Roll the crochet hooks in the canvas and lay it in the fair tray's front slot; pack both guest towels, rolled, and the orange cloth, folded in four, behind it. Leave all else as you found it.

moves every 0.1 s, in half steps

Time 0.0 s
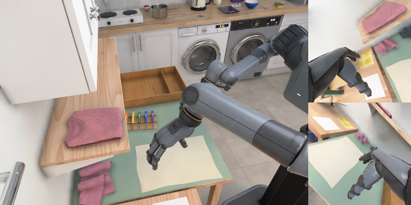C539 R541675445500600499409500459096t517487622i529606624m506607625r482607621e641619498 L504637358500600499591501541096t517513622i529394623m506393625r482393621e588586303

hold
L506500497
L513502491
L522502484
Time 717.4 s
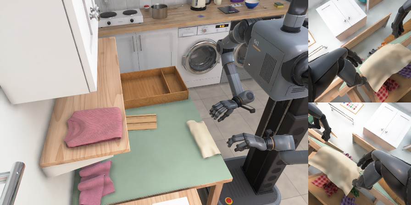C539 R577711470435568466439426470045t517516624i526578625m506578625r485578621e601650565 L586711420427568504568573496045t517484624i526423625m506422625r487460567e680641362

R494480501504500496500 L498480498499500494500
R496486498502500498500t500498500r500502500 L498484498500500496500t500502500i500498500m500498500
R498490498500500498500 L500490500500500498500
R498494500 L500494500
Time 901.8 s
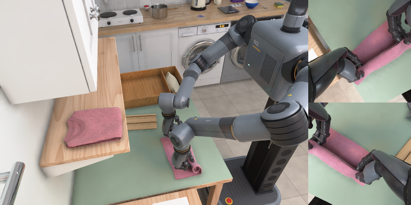C539 R521704434570571509430570486002t517539622i524558624m506556623r486543556e552649511 L528704394567572516571431513006t517464623i525441624m506443623r486457557e575599348

R488512497504500481500e489486467 L490512497504500479500
R490510499504500483500 L490510497502500484500
R492508499503500488500 L492510499503500488500i500506499
R494508499501500492500 L494508501501500492500
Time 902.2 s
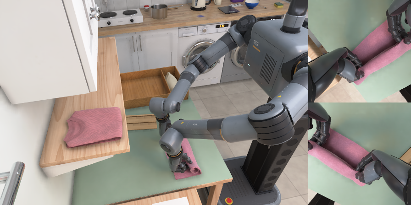C539 R519706433578562511440579488001t517539622i524557624m506556623r486543556e550646504 L526706393576562518561422511006t517464623i525441624m506443623r486457557e571604353

L498504500500500496500
L500500500500500498500t501488496m500504499
R500500500500500500500
hold
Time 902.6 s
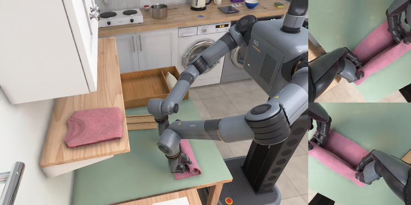C539 R518707433579560511441580488001t517538622i524557624m506556623r486543556e550645503 L526707393578560518559420511005t517464623i525442625m506443624r486457557e570605354

R500500500
Li500506498
hold
Rt501508498i500496499m500498500 Lt501488497i500505498
Rt501506498i500497499m500499500 Lt501493499i500503499m500501500r500502504
R498500500t501505498r500500501 L498500498t500502500i500498500m500496501r500503507
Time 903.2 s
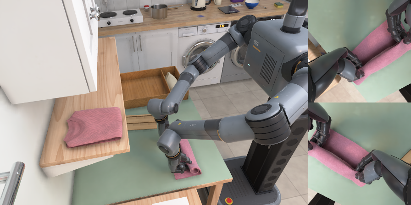C539 R518707433579560511441580488002t517538623i524557624m506556623r486543556e550645503 L526707393578560518559420511006t517464624i525441625m506442624r487458559e570605354

Rt500501499i500501500m500502500r500499504 L496500498t500504500i500497500m500495500r500500507
R496498498t500494501i501506501m500507501r500497507 L496500498t500506500i500495500m500494500r500500506
R494498499t500489501i501509501m500510501r500499506 L496498500t500509500i501493500m500493500
R492498499t500491501i501506501m500507501r500500506 L492498501t500505500i500495500m500496500r500501502
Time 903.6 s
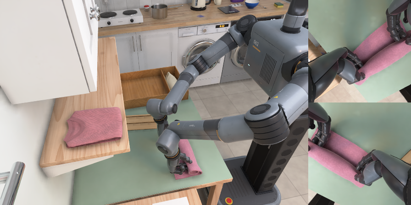C539 R517706433579560511441580488017t517531623i525564624m506564624r487541563e549645502 L525706393578560518559420511021t517472624i525434625m506434624r487459566e570605355

R490498497t500493500i500505500m500505500r500500504 L488498497t500504500i500497500m500497500
R484500498t500496500i500503500m500503500 L483500496i500498500m500498500
R482500498i500503500 L482500498
R486498497500500504500t500497500i500503500m500503500 L486498497500500504500t500502500i500498500m500498500
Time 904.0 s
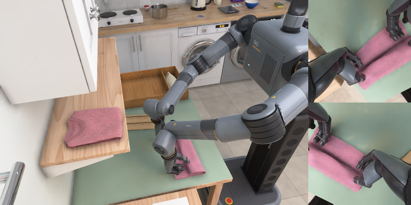C539 R513706432579560511441580488026t517526623i525568625m506568624r487540566e548643499 L521706392578560518559420511026t517474624i525432625m506432624r487460567e568606357

R492494499499500510500 L494494497497500510500m500498500
R500488500496500521500t500497500i500502500m500502500 L500488498496500519500t500503500i500498500m500498500
R506480501495500529500 L504480502495500529500m500498500
R508474503493502531500t500498500i500502500m500502500 L508474501493500533500t500503500i500498500m500498500
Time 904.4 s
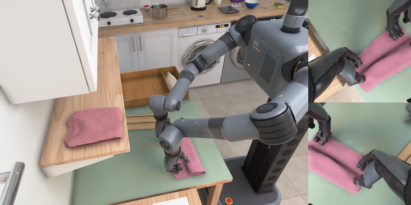C539 R513704432568573509428568486031t517523623i526571625m506570624r487540567e549645506 L521704392566573516572432514031t516477624i526430625m506429624r487460567e572602352

R508474503493500533500 L510472501494500535500i500498500
R508478501493500533500t500498500i500502500m500502500 L510478501494500535500t500502500i500498500m500498500e537462468
R508482501493500533500 L508484501493500533500
R510490501494500535500 L510490503493500533500i500499500
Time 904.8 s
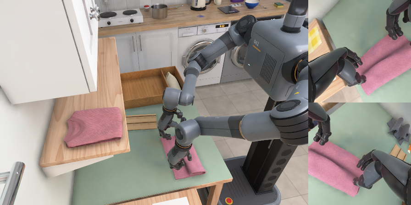C539 R514700432546588505413547483035t517521623i526573625m506573624r487540567e552648516 L522700392545588512587453517035t516479623i526428625m506427624r487460567e580594345

R512496503494500535500 L512494503494500535500
R516498502494500535500e514510537 L516498502494500537500
R516498502494500535500 L516498502494500537500
R519500504494500535500 L519500504494500537500
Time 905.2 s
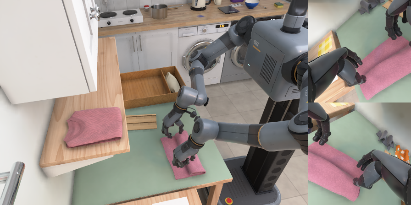C539 R516699433521598500404521482035t517521623i526573625m506573624r487540567e555650524 L525699393520598507596479518035t516479623i526427625m506427624r487460567e589596338

R521500504494500535500 L519500504494500537500
R523502506494500537500 L521502504494500537500
R525502505494500537500 L523502504494500537500
R527504505494500537500 L526504503494500537500e531534489
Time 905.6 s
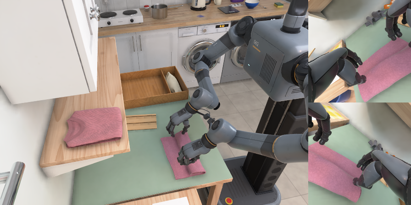C539 R521700434493600495402492482035t517521623i526573625m506573624r487540567e561654530 L529699394492600502598507518036t516479623i526427625m506427624r487460567e598604334

R529504505494500535500 L526504503492498537500e521534494
R527506505493500533500 L526506503494500535500e518536498
R523506506493500531500 L524508503493500531500
R521506506495500527500 L520506502495500527500
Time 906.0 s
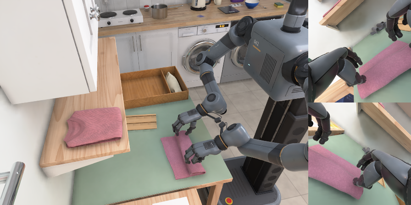C539 R526700434469595490407468483035t517521623i526573625m506573624r487540567e566656534 L534700395468595498593532518036t516479623i526427625m506427624r487460567e602611333

R519504504496500521500 L517504504496500523500
R514504503498500516500 L514504503496500517500
R510504501497500512500 L510506501497500512500
R506502501499500508500 L506504501499500508500
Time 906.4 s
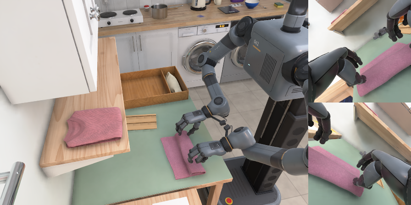C539 R528701435459590488411457483035t517521623i526573625m506573624r487540567e569658535 L536701395457590496589543517036t516479623i526427625m506427624r487460567e604616333

hold
R500500500
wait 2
R500500500500500498500t500499500i500501500m500501500e492496501 L500500500500500498500t500501500i500499500m500499500
R498500500502500496500t500497500i500503500m500503500 L498500498500500496500t500503500i500497500m500497500
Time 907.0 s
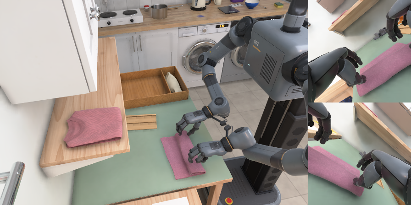C539 R528701435458590488411457484035t517521623i526573625m506573624r487540567e568658534 L537701395457590496589543517036t516479623i526427625m506427624r487460567e604617333

R496500500501500494500 L498500498501500494500m500497500
R496500498501498490500t500497500i500502500m500502500 L496500500503500490500
R496500498503498488500t500496500i500504500m500504500 L496500500503500488500t500505500i500496500m500496500
R494500499503500486500t500497500i500502500m500503500 L496500498503500486500t501503500i500498500m500498500
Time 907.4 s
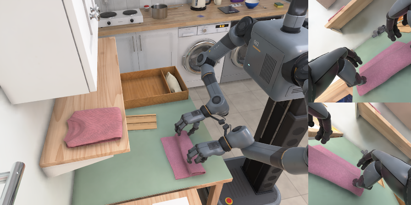C539 R528701435465593489409463482043t517517623i526576625m506576624r487540567e567657535 L536701395463593497591537517043t516483623i526423625m506423624r487460567e604615333

R494502499502500484500t500494500i501506500m500506500 L496504498502500484500t501507500i501493500m500493500e490482501
R494504499504500483500t500498500i500502500m500502500 L494504499502500482500t500502500i500498500m500498500
R494508499504498481500t500493500i501507500m500506500 L494506501504500481500t500506500i501494500m500494500
R494508499504498481500t500498500i500502500m500502500 L494508501504500479500t500502500i500498500m500498500
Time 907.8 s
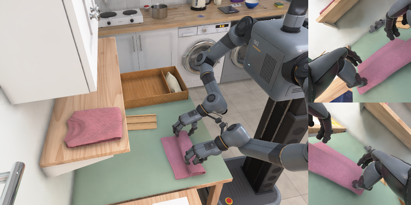C539 R527703435477597492405476481053t517512623i527581625m506582624r487540567e566656534 L535703395476597499595524518053t517488624i527418625m506418625r487460567e602611333

R496508498504500481500t500493500i501507500m500507500 L496508498504500479500t500507500i501493500m500493500
R496508498504500481500t500498500i500502500m500502500 L496508498504500481500t500502500i500498500m500498500
R496510500502498484500t500493500i501506500m500506500 L496510498503500486500t500507500i501494500m500494500
R498512500503498488500t500498500i500502500m500502500 L498512500501500488500t500509500i501492500m500492500
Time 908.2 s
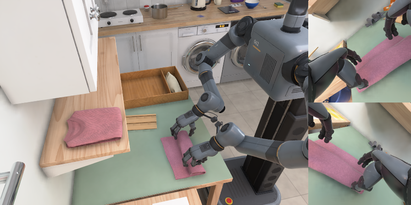C539 R526705434491599494403490479063t517507624i527587625m506587624r487540567e565656533 L535705395489599502598510519064t517493624i527413625m506413625r487460567e600609333

R498516500501500494500t500494500i501505500m500506500e494498497 L500516502
R500518500 L500518500t500501500i500499500m500499500
R500520500 L500520500t500501500i500499500m500499500
R500520500t500499500m500501500 L500520500
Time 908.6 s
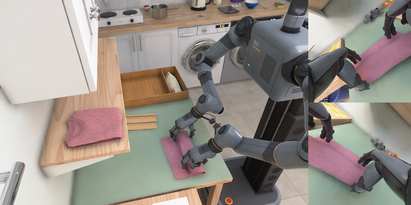C539 R526709434494600495402493479074t517502624i528592625m506592624r487540567e564656532 L535709395492600502598507519076t517500624i528407625m506407625r487460567e599611334

R500518500 L502518500
R500514500 L500514500
R500510500 L500510500e492500503
R502508500 L500508500
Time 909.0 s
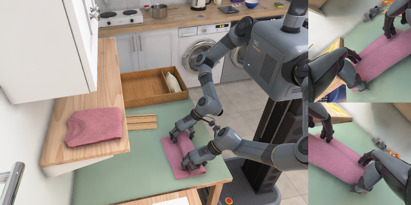C539 R526712434494600495402493479074t517501624i528592625m506593624r487540567e565657532 L535712395492600502598507519078t517501624i528406625m506406625r487460567e598613335

hold
hold
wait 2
Rt500502500m500499500 L502500500
R502500502500500502500t500506500i500498500m500497500r500500499 L504500502t500495500i500501500m500502500r500500499
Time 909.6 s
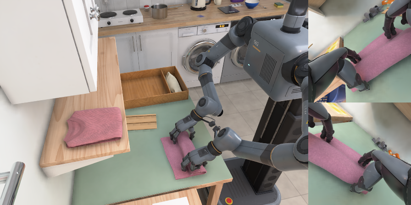C539 R526712434493600495402492479073t517502624i528592625m506592624r487540566e565657532 L535713395492600502598507519078t517501624i528406625m506406625r487460567e597613335

R504500502t500504500i500496500m500495500r500500501 L506500501500500502500t500498500r500501500
R504500502500500502500t500504500i500498500m500497500r500500499 L506500501t500496500i500504500m500505500
R504500502i500499500m500498500r500500501 L504500502t500496500m500505500
R504500502500500502500t500504500i500495500m500495500 L504500502500500502500t500496500i500504500m500505500
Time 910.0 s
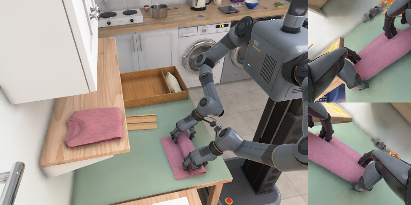C539 R527712435492600495403491479065t517507624i527589625m506588624r487540567e566657532 L536713395491600502598508518068t517496624i528410625m506411625r487460567e598613335

R504500502 L504498502t500496500i500504500m500505500r500499500
R506500499t500505500i500495500m500495500 L506498501t500496500i500504500m500505500
R506500499500500502500t500501500i500499500m500499500 L506500501498500502500t500496500i500504500
R504498502t500506500i500497500m500497500r500500498 L506500501t500496500i500504500m500505500
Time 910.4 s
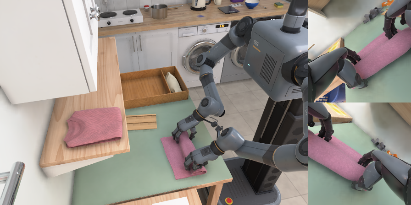C539 R528712435491599495403490479057t517510624i527584625m506583624r487540567e566658532 L537712395490599501598510519059t517491624i527415625m506417625r487460567e599613335

R504500502498500504500t501511500i500495500m500495500r500500497 L506500501500500502500t500496500i500504500
R504500502t501514499i499493500m500493499r500500497 L506500501500500504500t500496500i500504500m500505500
R506500501498500504500t501512499i499493500m500493499r500500497 L506500501499500506500t500496500i500505500
R506500501499500506500t500510498i499492499m500493499r500500497 L506500501499498506500t500496500i500505500m500505500
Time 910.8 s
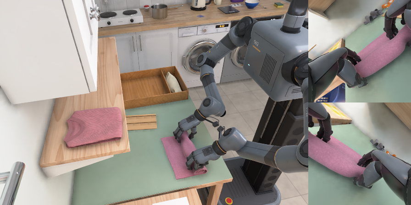C539 R529712435487599494403486480035t518524623i526577625m506575624r487540563e567658533 L538712395486599501597513519049t517487624i527420625m506422625r487459567e600614334

R506500501499500506500t500508498i499492499m500493499r500500497 L506500501499500506500t500496500i500505500
R506500501498500504500t500507499i499493499m500493500r500500497 L506498501499500506500t500496500i500505500m500505500
R506500501498500504500t500505499i500495499r500500497 L506500499t500496500i499505500
R504500502501500506500t500505500i500495500m500495500 L504500502500500504500t500496500i499506500m500505500
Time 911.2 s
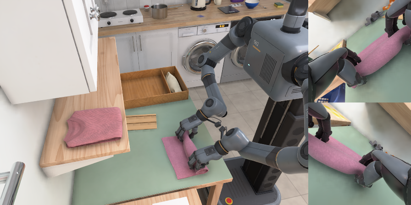C539 R530712435483598493404482480020t518532621i526569624m506568623r487540559e569659534 L539712396483598500597517519039t517482624i526426625m506427625r487459567e601616334

R502500502501500506500r500501498 L504500502499500506500t500496500
R502500500498500504500t500502500r500501498 L504500502499500506500t500496500
Rt500500501i500498500m500498500 Lt500498499i500503499
Rt500499501r500501499 L500500500t500493499i500505499m500504499r500500498
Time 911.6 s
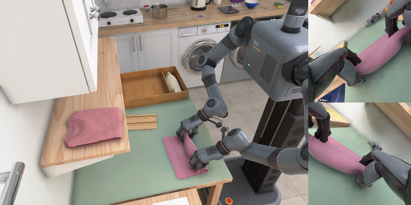C539 R530712435481598492404480480017t517532622i525567624m506566623r487541557e569659534 L540712396479598500596520519032t517478623i526430624m506430625r487459567e601617334

Rt500498501i500499500r500501501 Lt500489498i499507499m500507498r500500497
Rt500503499i500497500m500497500r500500502 Lt501488498i499506499r500500497
Rt500509498i500494499m500495499r500500501 Lt501490498i500506499m500505499r500500497
Rt501510498m500495499 Lt500492498i500505499m500505499r500500497
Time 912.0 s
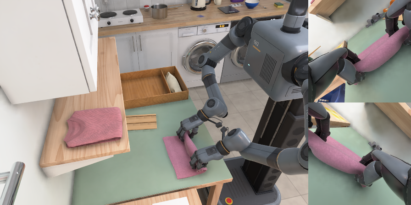C539 R530712435481598492404480480013t517534622i525564624m506563623r487542558e569659534 L540712396479598500596520519017t518469622i525436624m506436623r487459563e601617334

Rt501509498i500495499m500495499r500501499 Li500505499r500500497
Rt501508498i500495499m500495499r500501498 Lt500493498i500505499m500505499r500500497
Rt501509497i500494499 Lr500500497
Rm500495499 Lt500492498i500505499m500504499
Lm500504499r500499498
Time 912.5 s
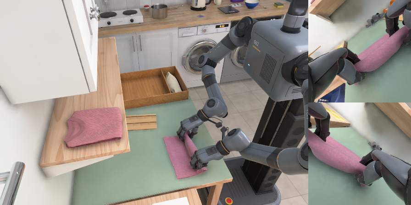C539 R530712435481598492404480480011t517534623i525562624m506561624r486543556e569659534 L540712396479598500596520519013t518468622i525439624m506439623r487459558e601617334

hold
Rt501510497 Lm500504499r500499499
Ri500495498 Lt500492498i500504499r500499499
Rm500495498 Lm500504499r500499499
Li500505499
Lt500492498m500504499
Lt500491498
L500500500500500498500m500504499
R500500500502500496500e492494499 L498500500502500496500i500505499
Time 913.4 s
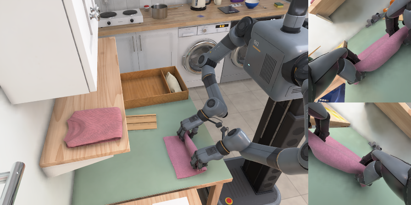C539 R530712435481598492404480480010t517534623i525562624m506560624r486543556e569659534 L540712396480598500596520519012t519468623i525440624m506440623r486457557e601617334

R498500500503500492500 L496498498501500492500m500505499
R496498500503500488500 L496498498501500488500t500490498
R496498500502502484500 L496498498502500484500t500490497i500506498
R494496501504502479500i500495499 L496496498504500479500t500489497m500505498
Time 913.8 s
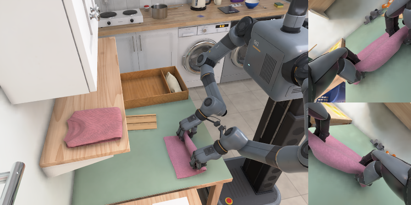C539 R530712435490599495403489480010t517534623i525562623m506560623r486543556e567658533 L539712396489599501598511519011t518468623i525440624m506441624r486457557e600614334

R494496499505500475500 L494494499505502475500
R492494499505500471500 L492496497505502471500e478466504
R492494499507500469500 L490496497505500469500e473464507
R490496499507500469500 L490496499505500469500e469468511
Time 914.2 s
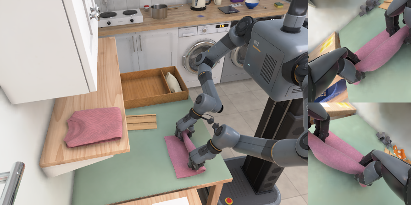C539 R529711435511599499403510480010t517534623i525561624m506559623r486543556e564656531 L538711395509599505598490518010t518469623i525441624m506442623r486457557e596608335

R490496499507500469500t501511497 L492496499505500467500m500504499e469464511
R492496499507500469500 L492496497507500467500e465468516
R492496497507500469500 L492498497507500469500e464468518
R490498499507502471500i500495499 L490498499505500469500t500488497e462472520
